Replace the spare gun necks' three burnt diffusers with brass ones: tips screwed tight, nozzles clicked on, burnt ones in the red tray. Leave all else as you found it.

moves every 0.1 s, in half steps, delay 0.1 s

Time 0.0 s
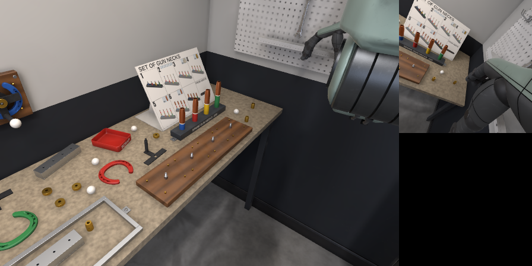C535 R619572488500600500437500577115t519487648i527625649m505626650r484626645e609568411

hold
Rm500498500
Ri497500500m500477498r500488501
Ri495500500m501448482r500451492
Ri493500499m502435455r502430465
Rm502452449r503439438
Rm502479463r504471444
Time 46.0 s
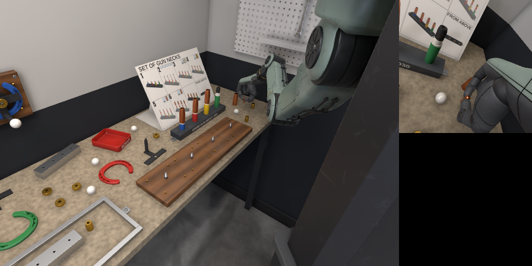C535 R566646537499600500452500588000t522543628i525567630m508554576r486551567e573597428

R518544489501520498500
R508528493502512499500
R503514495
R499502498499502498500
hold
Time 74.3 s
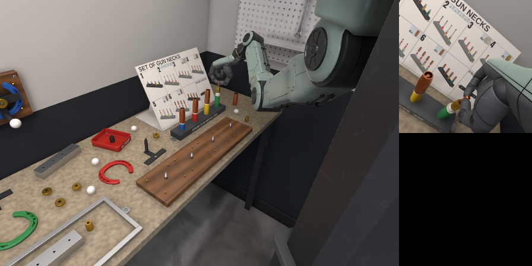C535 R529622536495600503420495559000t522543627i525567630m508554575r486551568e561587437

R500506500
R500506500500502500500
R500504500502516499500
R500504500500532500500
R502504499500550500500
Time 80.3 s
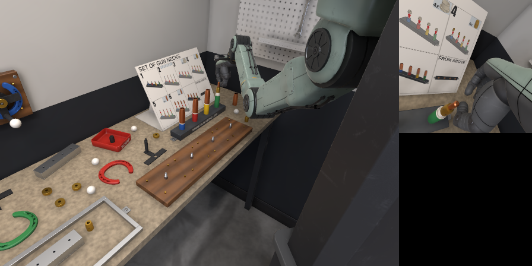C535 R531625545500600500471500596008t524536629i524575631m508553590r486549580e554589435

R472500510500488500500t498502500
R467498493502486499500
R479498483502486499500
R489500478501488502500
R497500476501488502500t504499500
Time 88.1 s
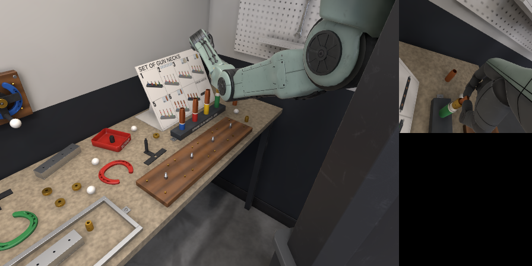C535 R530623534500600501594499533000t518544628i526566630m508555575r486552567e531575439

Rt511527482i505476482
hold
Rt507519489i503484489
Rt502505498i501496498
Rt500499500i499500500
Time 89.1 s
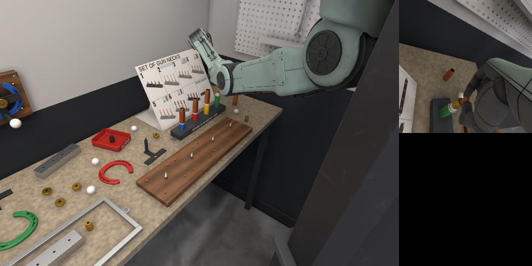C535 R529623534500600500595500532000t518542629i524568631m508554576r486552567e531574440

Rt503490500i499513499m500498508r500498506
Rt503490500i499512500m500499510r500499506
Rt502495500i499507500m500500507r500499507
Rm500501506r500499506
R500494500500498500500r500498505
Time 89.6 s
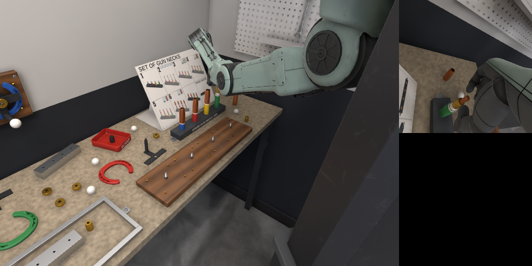C535 R529623534500600500595500532018t522530628i523583630m508552587r486550577e531574440

R499472498500490500500r500499503
R506452500500480500500
R524452512500470500500
R541464528500460500500
R557490540500454500500
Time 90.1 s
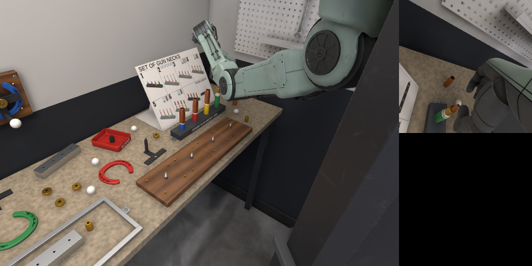C535 R534613537500600500585500553019t522530629i523583630m508553589r486549580e536579438

R565512546500452500500
R565534546500452500500
R560550547502454501500
R551564546502456501500
R541570542502458501500
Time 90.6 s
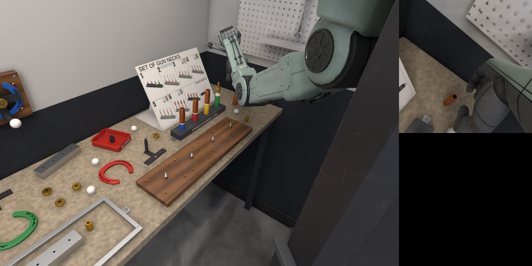C535 R550623549500600499554501584019t522530628i523583630m508553589r486549580e550583439

R533568536502464501500
R525558530502472501500
R516542520502480501500
R510530512502488499500
R504516505
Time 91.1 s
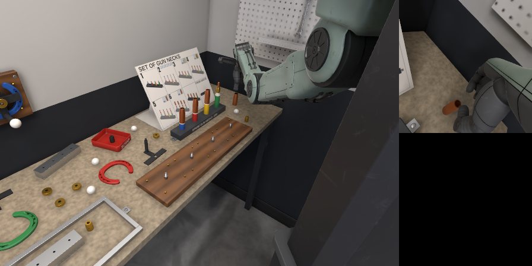C535 R556636557500600500532500595019t522530628i523583630m508553589r486549580e557582441

R501504502
R500500500501500502500
hold
hold
R498514499
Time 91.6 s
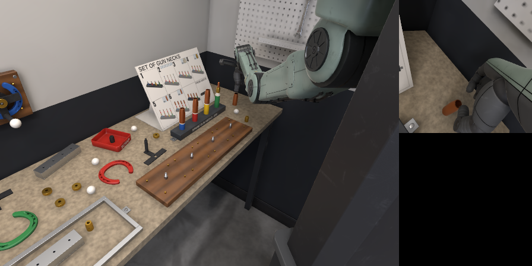C535 R557637557500600500531500595019t522530628i523583630m508553589r486549580e557582441

R498530499
R498538499
R500538500
R500532500
R500520500
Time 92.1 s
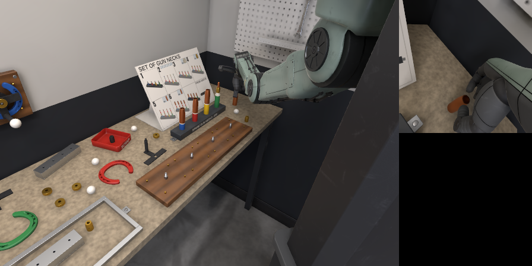C535 R556646557500600500531500595019t522530628i523583630m508553589r486549580e557581441

R500508500
hold
hold
Rt500503500i500497500
R502500499t500505500i500496500
Ri500496500
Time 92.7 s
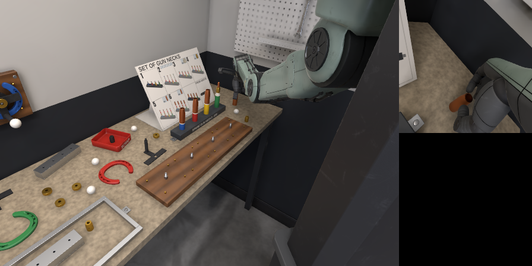C535 R556647557500600500531500595015t522532629i523580630m508553589r486549580e557581441

Ri500496500
Ri500496500
Rt500501500i500496500
Rt500502500i500496500
Rt500503500i500496500
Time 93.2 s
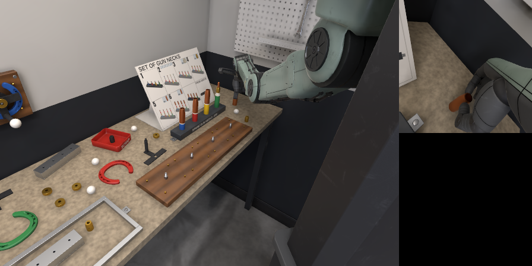C535 R556647557500600500531500595009t522536629i524575630m508553589r486549580e557581441

Rt500503500i500496500
Rt500501499i500499499
Rt501506497i501494497m500500497r500500497
Rt502511495i502490495m500500496
R497490497500498500500t502512495i502488494r500500496
R491472492500496500500t501513495i502487494m500500496r500500497
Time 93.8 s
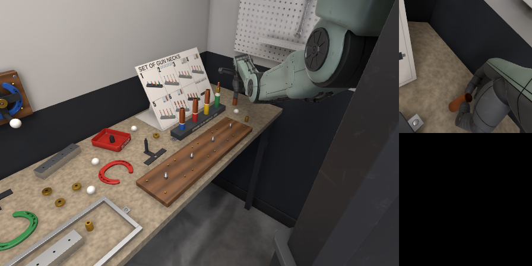C535 R556647557500600500531500595007t522537628i524573630m508553587r486549577e557581441

R484450488500494500500m500500496r500500497
R476432482500490500500m500500496r500500497
R470420475500486500500m500500496r500501497
R464412469500486500500
R459408468498486501500m500500497r500501497
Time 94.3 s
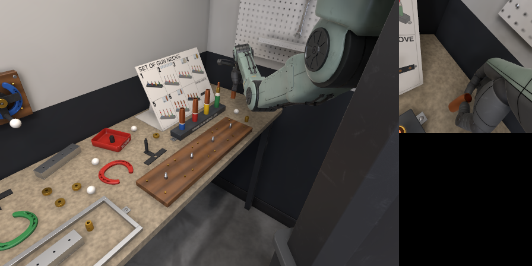C535 R551633553500600501524499597007t522537629i524573631m508553581r486549573e556587437

R455408467498484501500m500500497r500501497
R453414466498484501500
R451422462498486499500m500501498r500501498
R451436462498486499500
R455456465498488501500
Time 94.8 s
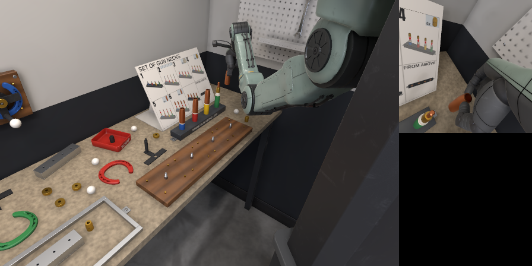C535 R538607542500600501509499600007t522537629i524573631m508554576r486551569e551589435

R459476468498490501500
R467494474498494501500
R479502483498496501500
R490502493
hold
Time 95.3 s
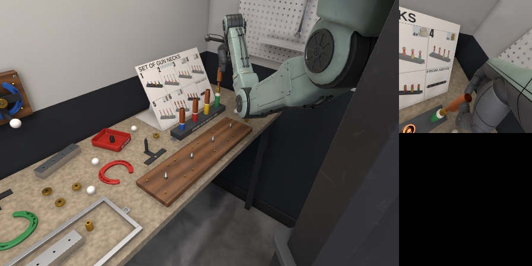C535 R530604535500600500503500600007t522537629i524573631m508554576r486551568e548591433

hold
R500508500
R500520500
R500532500
R501538502
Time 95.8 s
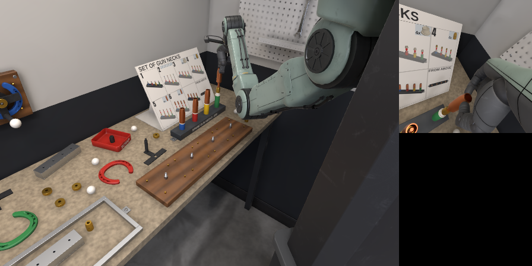C535 R529607535500600500502500600007t522537629i524573631m508554576r486551568e548592431

R502538501
R502536499
R500530500499500504500
R500524500
R502522499499500504500
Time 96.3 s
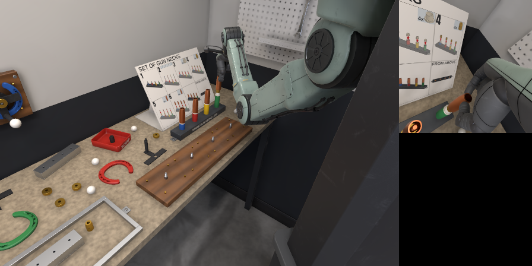C535 R530616535498600499502501600007t522537629i524573631m508554576r486551568e549595429

R499520498
R499518498501500498500
R498514499503500495500
R498506499503500495500
hold
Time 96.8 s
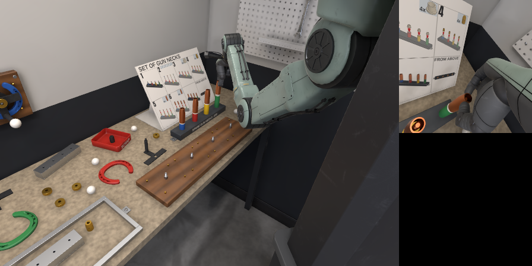C535 R530621535499600499502501600007t522537629i524573631m508554576r486551568e549597427

hold
hold
R500510500t502520490i504481489
R500518500t503525486i505477485
R499524498i505476484
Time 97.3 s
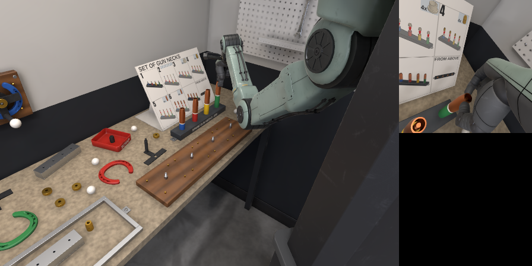C535 R529622535500600501502499600007t522537629i524573631m508554576r486551568e549598427

R500532500t504526486r500501499
R500540500i505475484
R498544499i505475485
R498544501
R500542500
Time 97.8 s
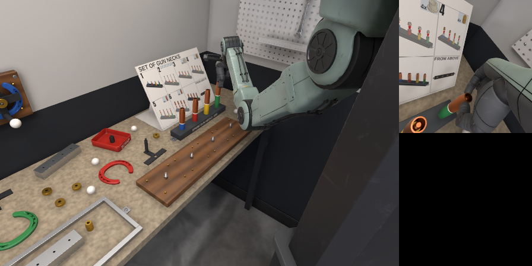C535 R530622535500600502502498600008t521537628i524573630m508554576r486552567e549598426

R500532500
R500518500
R500506500
R499496498
R499494498
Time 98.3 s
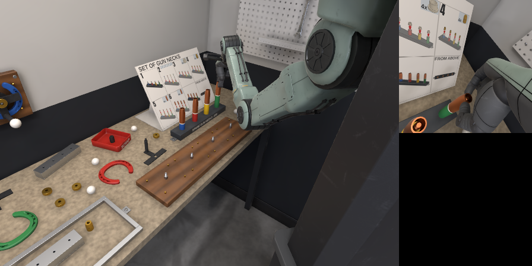C535 R529622535500600501502499600007t521537629i524573631m508554576r486552567e549598427

hold
R500500500
R500504500
hold
R500506500
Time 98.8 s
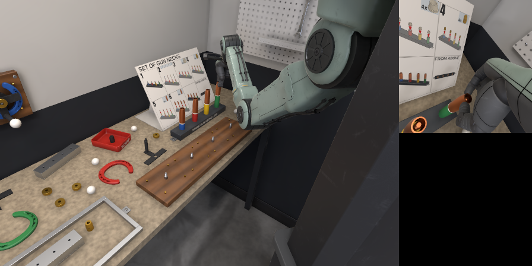C535 R529622535500600501502499600007t521537629i524573631m508554576r486552567e549598427

hold
hold
R500500500
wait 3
Rt502517492i503484492
Rt500503499i500497499
Rt500499500i500501500
hold
Rt500499500i500501500
Rt500498500i500501500
Rt500495500i499505500
Rt501492500i499509499m500499505r500498505
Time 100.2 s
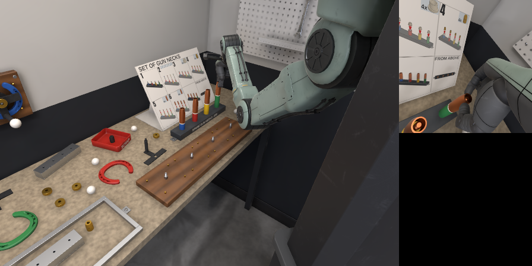C535 R529622535500600500502500600012t521534629i524575631m508554576r486552567e549598427

Rt501494499m500498509r500499506
Rt501499499m500498509r500499506
Rm500500507r500499506
Rm500500505r500499505
R500494500r500498505
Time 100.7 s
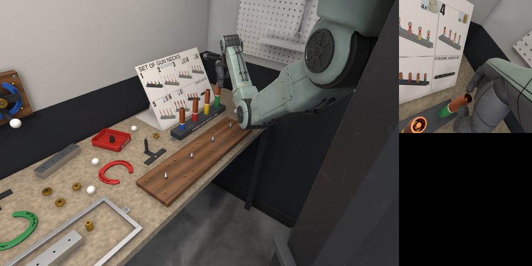C535 R529622535500600500502500600019t522530628i523583631m508552587r486550575e549598427

R500476500501502502500
R496456495499502504500
R489438482500502508500r500500501
R476430467501504510500
R462436447498506509500
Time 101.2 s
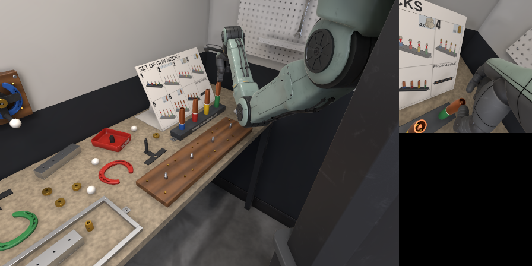C535 R527609531494600501505499600018t522530628i523583631m508552589r486548580e548596428

R449452433498506509500
R440472424500504508500
R437496418498504509500
R437518420498504509500
R443540425498504509500
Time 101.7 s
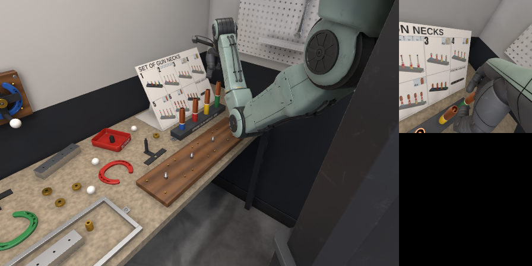C535 R511604511486599502510499600018t522530628i523583630m508552589r486548580e542604418

R449560432498504509500
R460574447498506509500
R477582469500506508500
R490582486501504510500
R499572496500502508500
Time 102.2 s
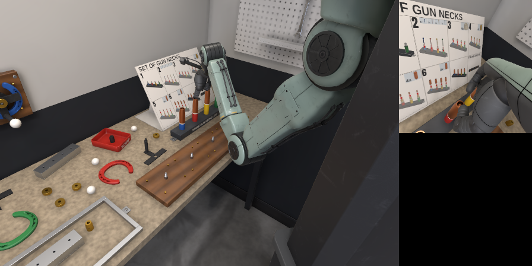C535 R501623499478598503514500599018t522530628i523583631m508552589r486548580e543615401

R502556499500502506500
R502538501
R502524501
hold
R500502500
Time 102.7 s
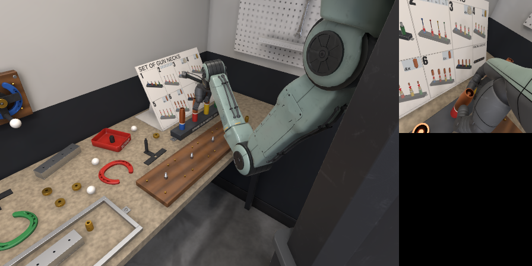C535 R502633499476597503515501599018t522530628i523583631m508552589r486548580e545617397

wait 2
Rt500502500i500497500
Rt500505500i500495500
Ri501495500
Ri501495500
R498500499t500497500i501495500
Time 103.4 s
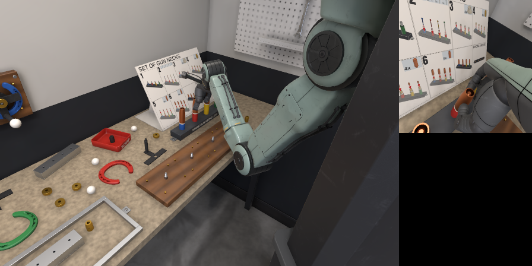C535 R502633499476597503515501599012t522534629i523578631m508552589r486548580e545618396

Ri500495500
R500500500t500500499i500498499
Rt501514495i502488493m500500498r500500498
Rt503524490i505479487m500500496r500500496
Rt503523490i505479487
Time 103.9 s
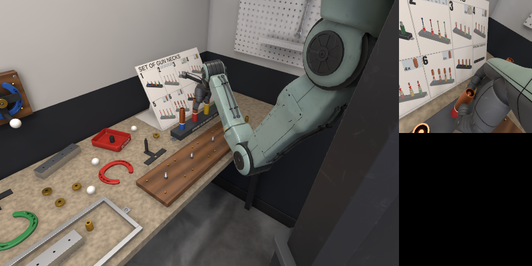C535 R502633499476597503515501599010t522534628i524574630m508552589r486548579e545618396

R500496500t503523489i505477487m500500496r500500496
R500490500t503523489m500500496r500500497
R500478500m500500496r500500497
R498462501t504525486i506474483m500500496r500501497
R500444500502500499500t504526484i506473481m500500496r500501497
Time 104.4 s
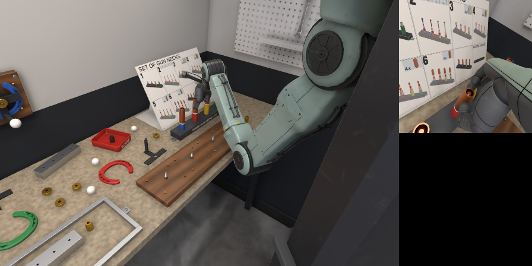C535 R502630499476597503515501599007t522536629i524574631m508552581r486549573e545617398

R501438498m500500496r500501497
R500434500m500501497r500501497
R499430502
R505442503
R521470507m500501499r500502498
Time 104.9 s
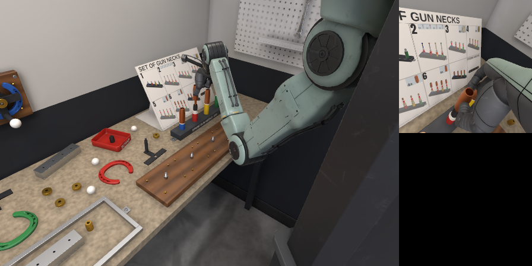C535 R502613499476597504515500599008t522537629i524574631m508553577r486550569e541612406

R537498514
R556514521
R570522527
R580526531500502500500
R584526532
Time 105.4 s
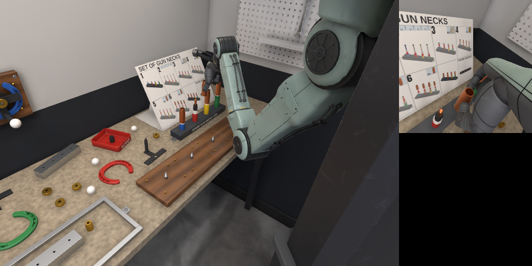C535 R513614504476597504515500599008t522537629i524574631m508554576r486552567e547612407

R587526533
R587528535
R587530535
R583530534
R581532535502502499500
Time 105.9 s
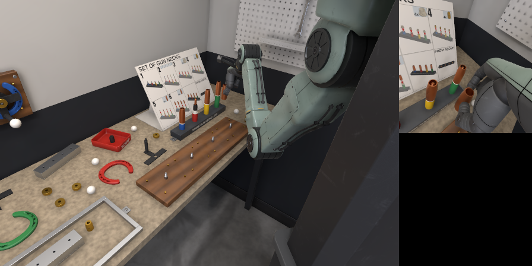C535 R539623515476597503516501599008t522537629i524574631m508554576r486552567e560612409

R577536536
R573544537
R568552541500502500500
R563560544
R553560545
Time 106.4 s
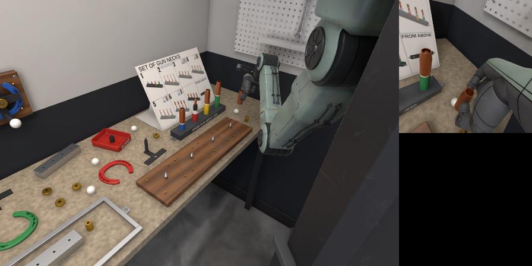C535 R558633524476597503517501599008t522537629i524574631m508554576r486552567e566611412

R541556540
R528546533
R519536524
R511522516
R504508507
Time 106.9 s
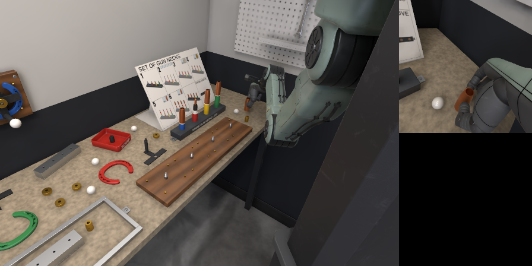C535 R569647534476597503517501599008t522537629i524574631m508554576r486552567e571606418

hold
R498498501
hold
R498504501502500499500t503523487i505475484
R499514498504500501500t502519490i504479487m500500499
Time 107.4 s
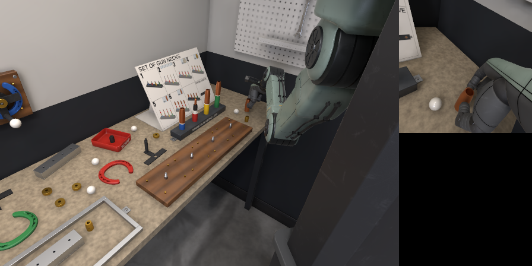C535 R569649535476597504517500599008t522537629i524574631m508554576r486552567e571606418

R501518498503500503500t501515492i503482489
R501514498t501511494i502486492
R500506500t501509495i502488493
Rt501508496i502489494
Rt501507497i502490495
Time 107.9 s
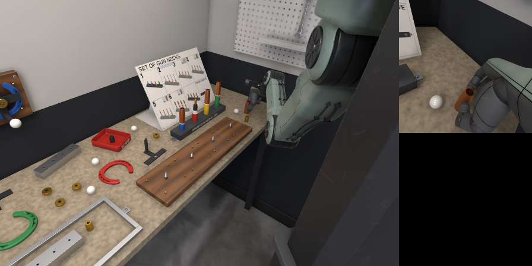C535 R569652535475597506517499599009t522536628i524574631m508554575r486552567e571607417

Rt501506497i502491495m500500501
Ri502491496
Rt500504499i501495498
Rt500501500i500499500m500500499
Rt500499500i499500500m500500499
Ri500501500
Rt500499500
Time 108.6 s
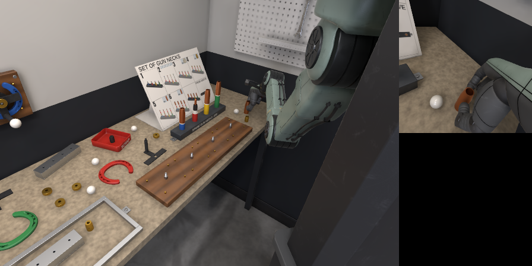C535 R569652535475597506517499599010t523536629i524576631m508554575r486552567e571607417

Rt500499500i500501500
Rt499495500i499504500
Rt500492501i499508499m500499506r500498505
Rt500494500i499506499m500499507r500496508
Rt500499500m500500507r500497509
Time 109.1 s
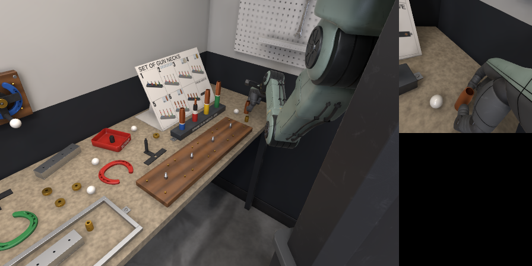C535 R569652535475597506517499599019t522529629i523582631m508553578r486551570e571607417

R500492500t500502500m500500507r500499507
R500472500i500499500m500500507r500500505
R500450500499498498500m500499506
R498428499501496496500
R488414495498494494500
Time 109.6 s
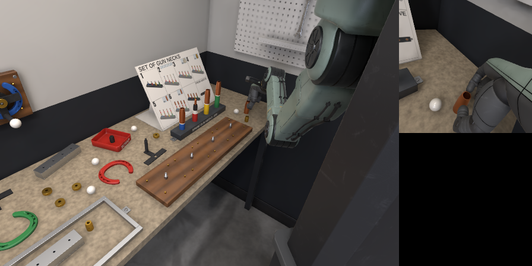C535 R569644535476597506516498599019t522530629i523583630m508552589r486549579e571606418

R476404490498494492500
R461404482498494492500
R444414472498494492500
R430426466496494493500
R420440461496494493500
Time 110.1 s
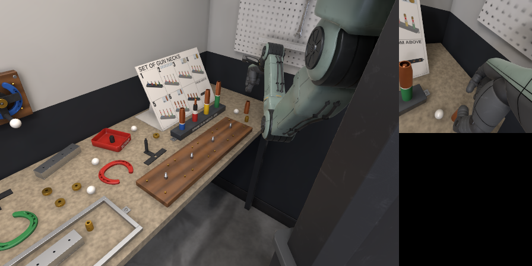C535 R559620530482598504511498599018t522530629i523582630m508552589r486549579e565604421

R412452457498494494500
R409464453498492494500
R404472451496492493500
R402482449496494493500
R402490449498494494500
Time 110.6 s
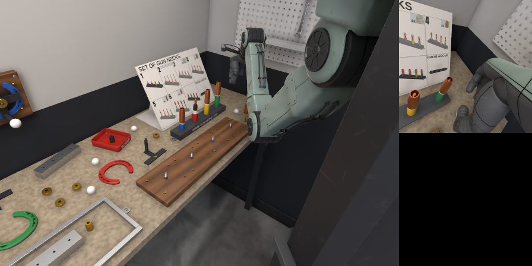C535 R536608517489599502505499600018t522530629i523582630m508552589r486549579e553606418

R402500449498494494500
R403510451498494492500
R405522453498494494500
R414538456498494494500
R431556464498494494500
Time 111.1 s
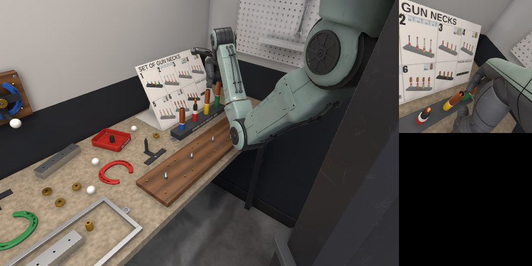C535 R512610505495600501501499600018t522530629i523582630m508552589r486549579e542608412

R452564477498494494500
R480562489499496496500
R498552499499496498500
R504540501
R503524503
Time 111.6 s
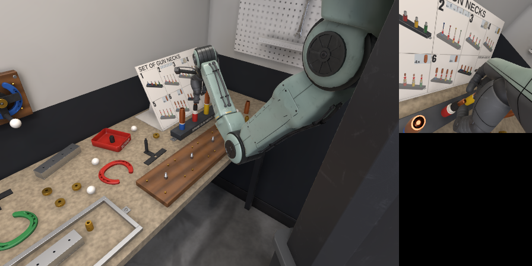C535 R501627499500600500496500600018t522530629i523582630m508552589r486549579e540613403

hold
R500502500
hold
hold
Rt500502499i500497500
R502498499t500504499i501495500
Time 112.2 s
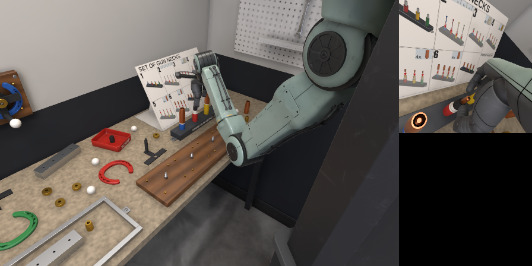C535 R502629499499600500496500600018t522530629i523582630m508552589r486549579e540614402

Rt500504500
Rt500503500i501495500
Rt500502500i500495500
Rt500502500i500495500
Rt500503500i500495500
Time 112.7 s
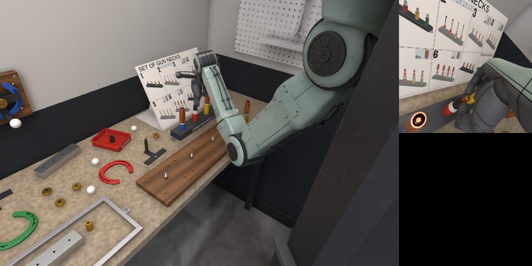C535 R502629499499600500496500600009t522535628i524574630m508552589r486549579e541614402

Rt500503500i501495500
Rt500504500i501495500
Ri501495500
Rt500503500i500495500
Rt500504500i499500500
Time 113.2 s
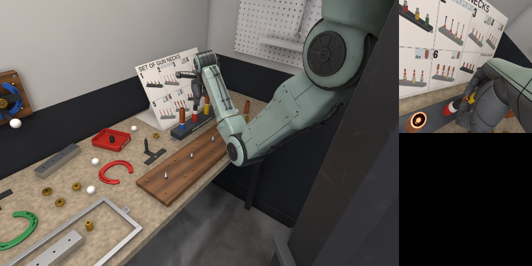C535 R502629499499600500496500600001t522539629i525568631m508552589r486549579e540614402

Rt500504500i500501500
Rt500502499i501497499
Rt501512493i503485492m500500498r500500498
Rt503522487i505477485m500500496r500500496
R500500500500496500500t504526483i506474480
R499500498500484500500m500500496r500500497
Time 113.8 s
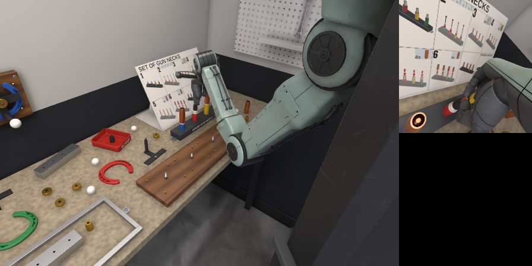C535 R502629500500600500495500600000t522543628i525566631m508552586r486549577e541614402

R502500499500472500500t504524486i506476483m500500496r500500497
R500500500500464500500t503522488i505478485m500500496r500500497
R500500500499452498500t503524486i506475483m500500496r500501497
R498500501498438499500t503524485i506475482m500500496r500501497
R498502501498430501500t502524485m500500496r500501497
